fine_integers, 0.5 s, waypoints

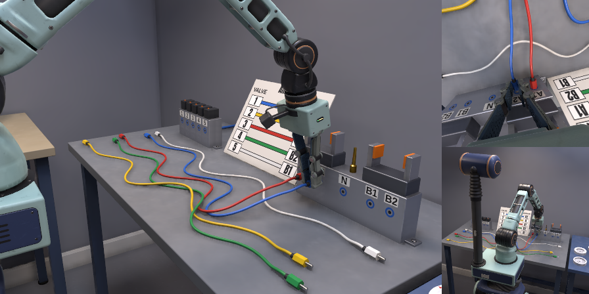R 654 -81 72, 24 1 -97, 0 100 1, 15. Base. Camera 17 -694 422, 52 80 -31, 84 -54 0
65354,-8123,7195,-35,28949,100,1537,0,0,0

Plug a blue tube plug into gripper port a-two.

67213,-8077,7219,-39,28868,103,0,0,-1,0
